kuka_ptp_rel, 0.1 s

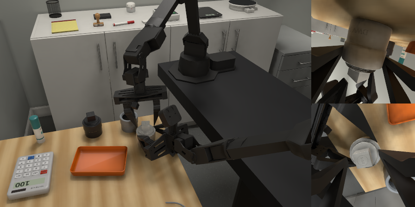R joints 40 24 91 10 63 145, 391 -154 83, -7 15 -99, 94 -33 -11, 50. L joints 60 53 78 -17 -27 14, 387 -148 46, 37 -90 -26, 93 38 0, 59. Camera 576 430 573, -29 -77 -57, -94 35 0

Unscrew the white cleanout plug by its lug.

R: PTP_REL {A1 0.00, A2 0.01, A3 0.23, A4 0.00, A5 -0.25, A6 -0.04}
R: GRIP(50.2)
L: GRIP(54.4)
